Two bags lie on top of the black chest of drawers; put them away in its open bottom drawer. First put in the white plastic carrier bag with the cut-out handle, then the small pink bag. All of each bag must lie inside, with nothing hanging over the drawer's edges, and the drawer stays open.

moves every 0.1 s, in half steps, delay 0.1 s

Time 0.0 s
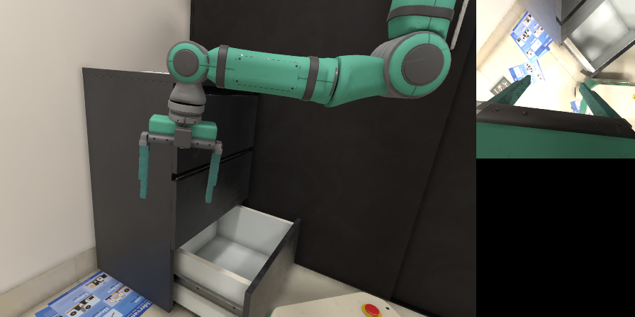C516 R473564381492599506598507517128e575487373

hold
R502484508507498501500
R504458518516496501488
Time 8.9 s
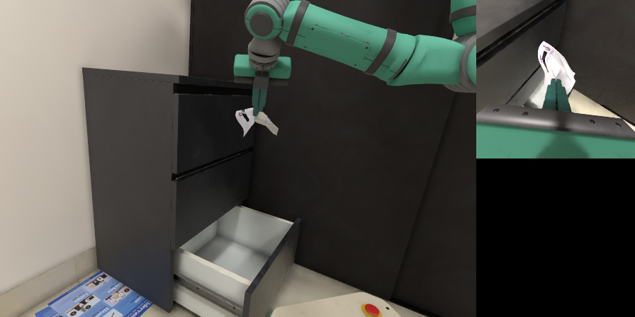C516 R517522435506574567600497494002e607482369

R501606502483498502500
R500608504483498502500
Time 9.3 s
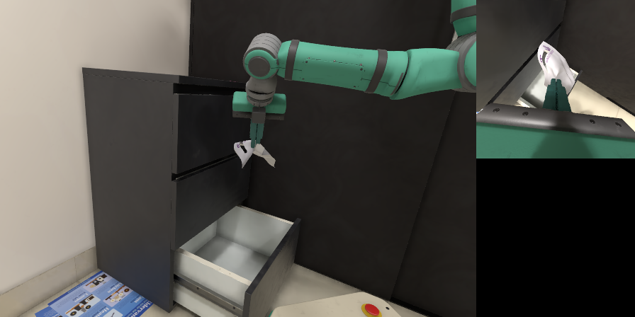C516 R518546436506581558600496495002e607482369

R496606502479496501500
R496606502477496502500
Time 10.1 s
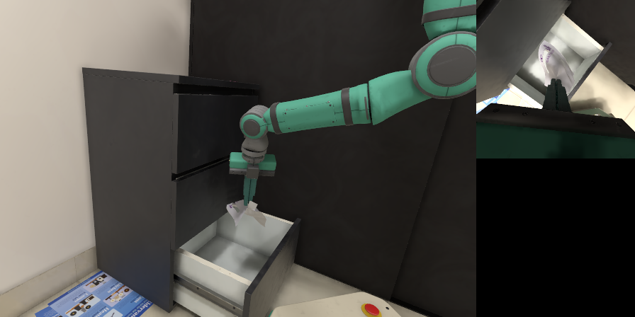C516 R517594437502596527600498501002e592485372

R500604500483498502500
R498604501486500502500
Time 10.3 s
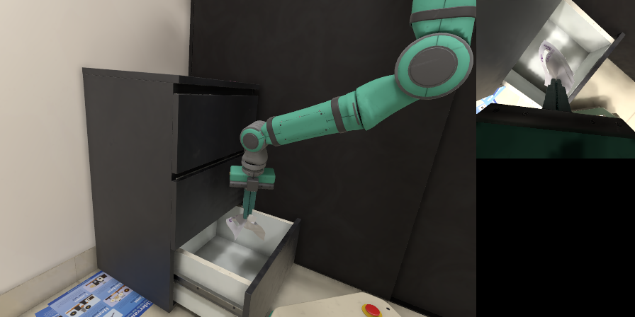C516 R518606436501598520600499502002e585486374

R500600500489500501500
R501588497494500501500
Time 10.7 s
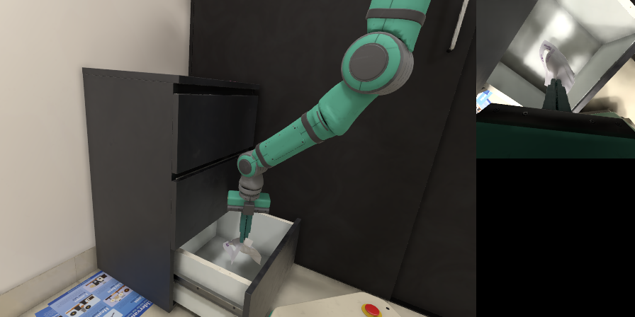C516 R517627436500599512600500502002e564486381

R503544496
R500522496
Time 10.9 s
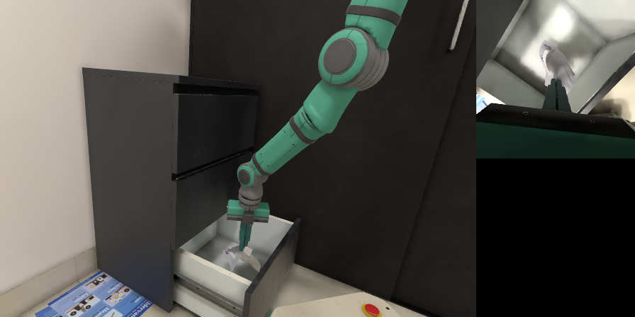C516 R517635436499599511600501502002e555484388

hold
R502500499
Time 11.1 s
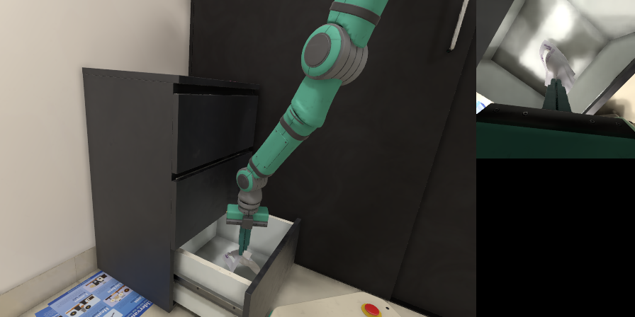C516 R517637436500599510600500501002e549482393

hold
hold
hold
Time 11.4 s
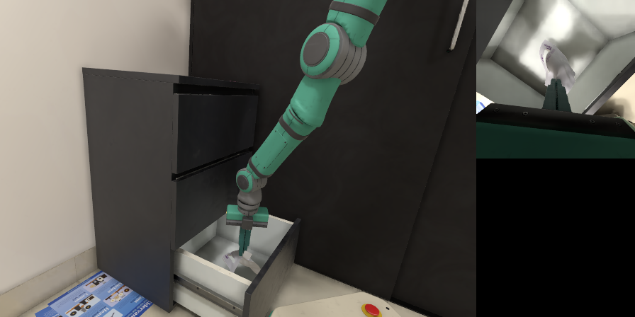C516 R517637436500599511600500502002e549482393

hold
R500500500500500500540
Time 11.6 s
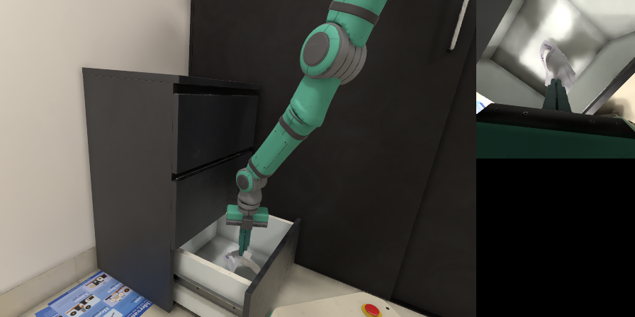C516 R517637436500599510600500501002e549482393

R500500500500500500540
R500500500500500500540
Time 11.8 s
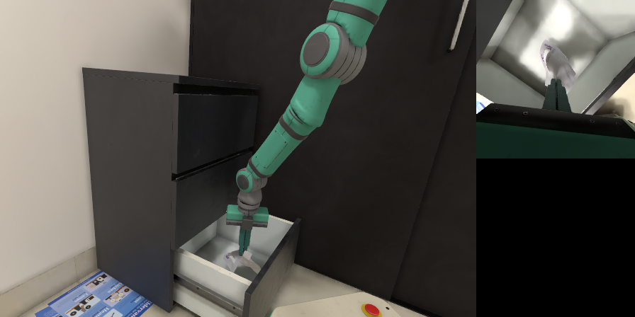C516 R517638436500599510600500501013e549482393

R500500500500500500513
hold
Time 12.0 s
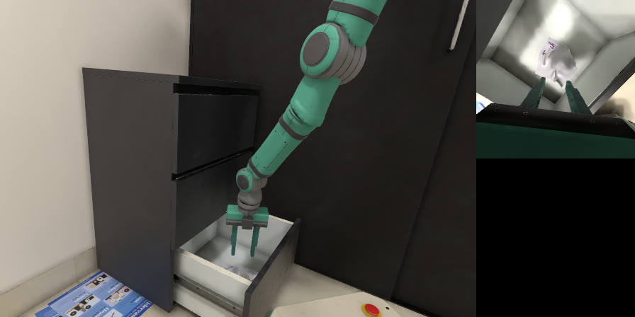C516 R517638436500599510600500501053e549482393

hold
hold
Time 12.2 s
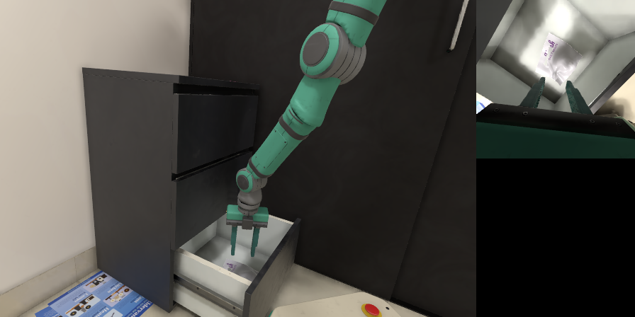C516 R517638436500599511600500501055e549482393

hold
hold
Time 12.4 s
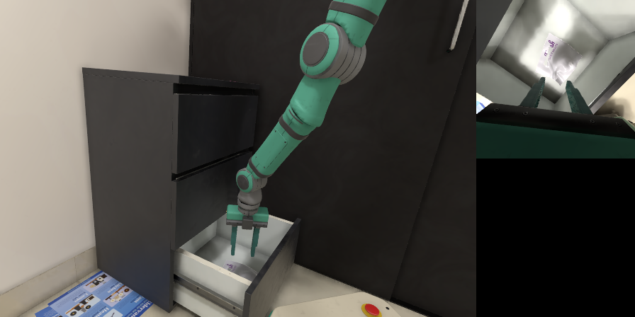C516 R517638436500599511600500501055e549482393

hold
R503500501
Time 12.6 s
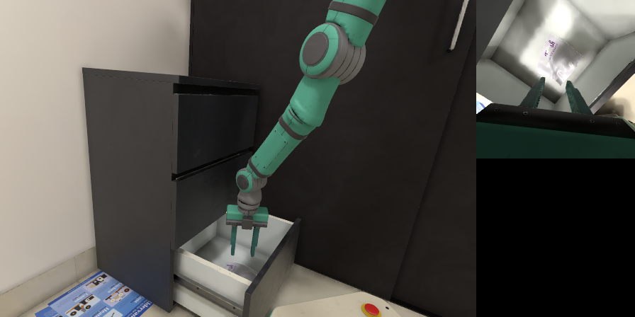C516 R517638436500599510600500502055e549482394

R504500503
hold
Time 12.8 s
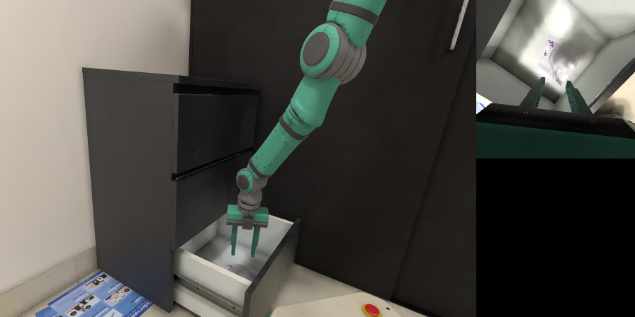C516 R518638436500599511600500501055e549482393

hold
R498482501
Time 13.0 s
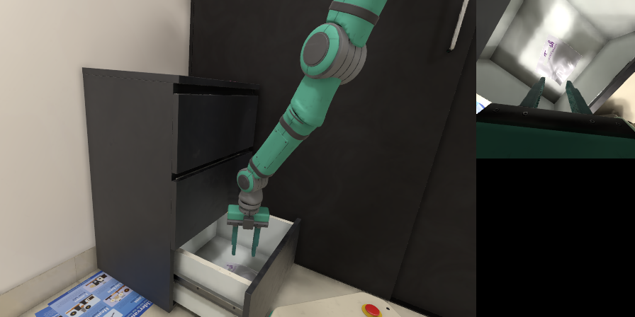C516 R518638436500599510600500501055e549482393

R499464503
R501452502503498501500
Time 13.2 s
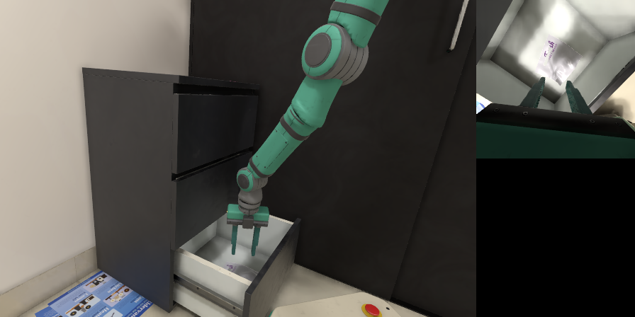C516 R518636436500599511600500501055e552483390

R499434507507498501500
R500418509509498500500
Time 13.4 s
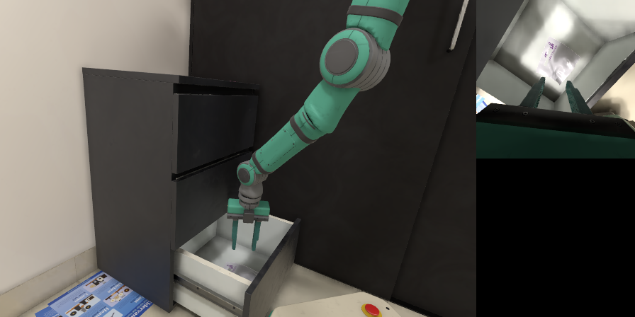C516 R518631437500599511600500502055e560485384

R500406513512496501500
R500396518516494501500e596498478
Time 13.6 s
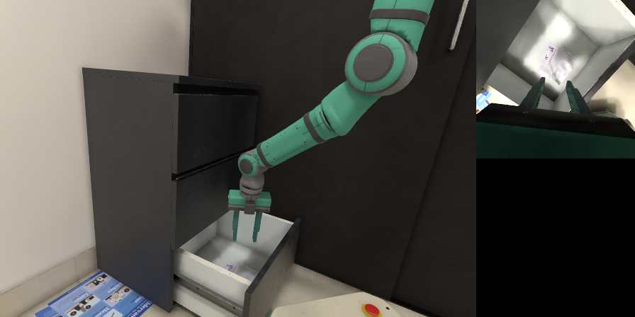C516 R518622438500599515600500503055e571487379

R498390523520494499500
R498390528522494500500
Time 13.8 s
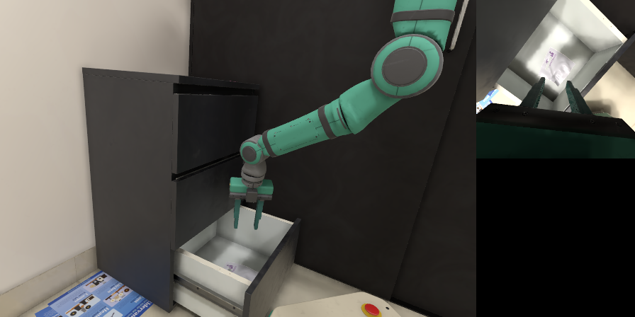C516 R518611439499598521600500505055e582486376

R501392530524494499500
R502390532524494499500
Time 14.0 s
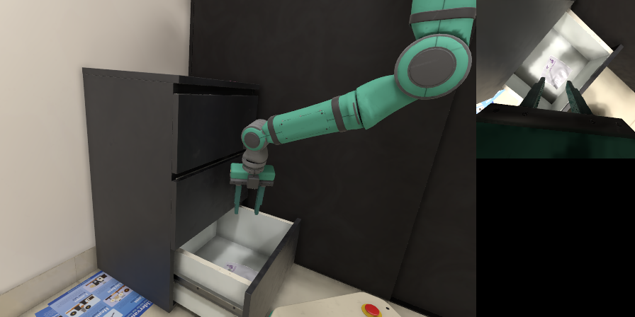C516 R517598442498596528600499507055e590486374

R501390530523496502500
R503390525521496503500
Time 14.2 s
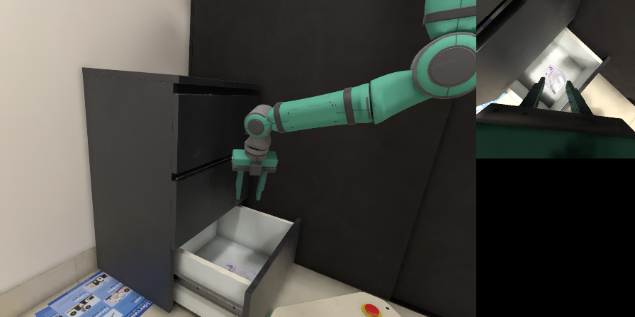C516 R517586445498593537600499510055e596484373

R504388522521496501500
R503388521521496501500e541488498
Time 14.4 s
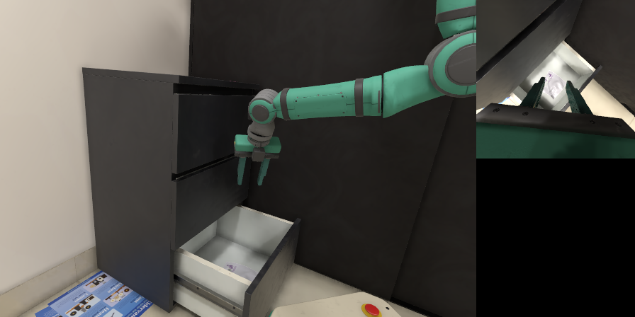C516 R517574448496590544599499511055e602483372

R502390519519496502500e536488500
R502390519516496501500e530490499
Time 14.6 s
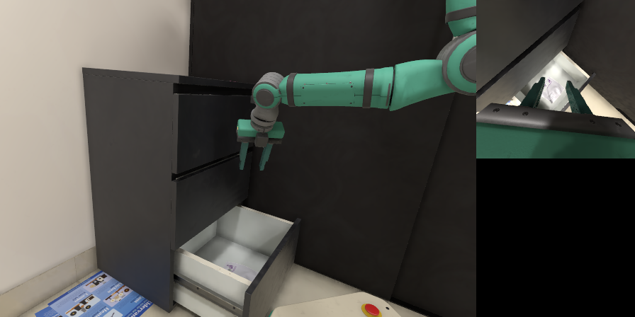C516 R518562450494586550599499513055e607482371

R502388519514498502500
R502388517514498502500
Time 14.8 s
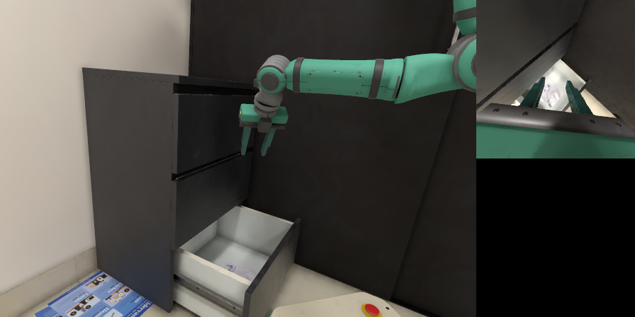C516 R518550452493583555599499514055e610480371

R500388518513498500500
R498388519512498501500
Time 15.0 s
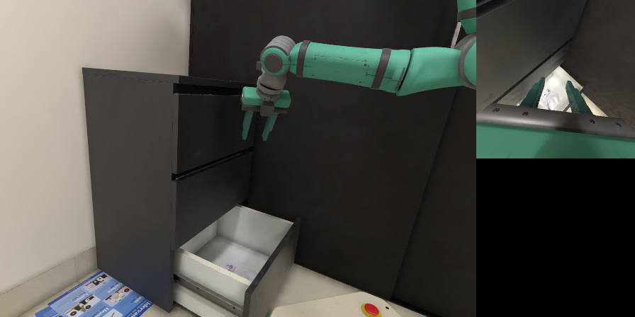C516 R518537454491580559599500515055e612480371

R493390523512500503500
R489392528512500501500
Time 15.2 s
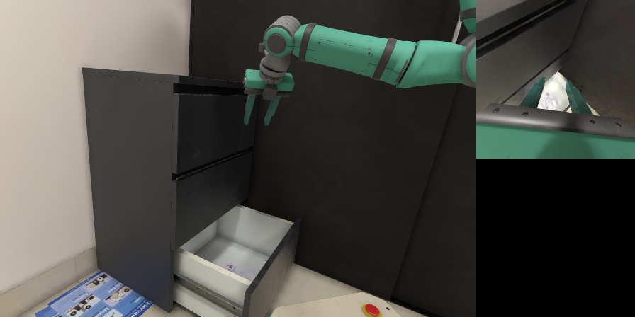C516 R518525455490578562599500516055e612480370

R482392531510498502500
R476396534508498503500
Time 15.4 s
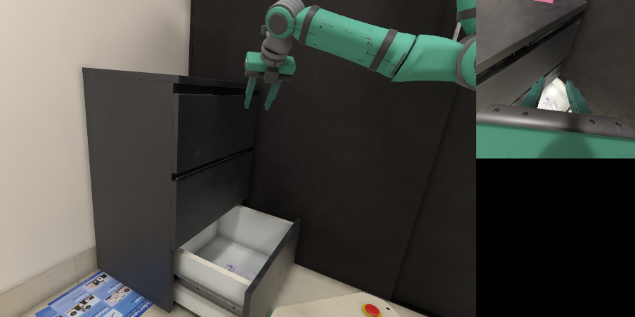C516 R517513458490575565599500516055e610481371

R469402542507500501500
R458412551507500501500
